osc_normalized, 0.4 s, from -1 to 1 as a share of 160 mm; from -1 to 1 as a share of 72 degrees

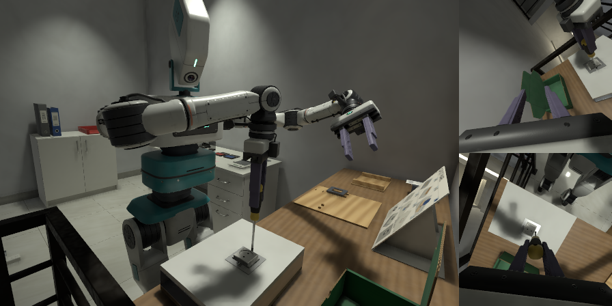R 460 -54 1043, 0 0 -100, -34 94 0, 33. L 639 141 1184, 39 -78 -48, -81 -5 -58, 50. Base. Camera 784 -521 1296, -66 72 -23, 73 68 4

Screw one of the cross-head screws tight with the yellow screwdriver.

[0.001, -0.007, -0.023, -0.002, -0.003, -0.594, 0.65, 0.000, 0.000, 0.000, 0.000, 0.000, 0.000, 0.21, 0.000, 0.000, 0.000]
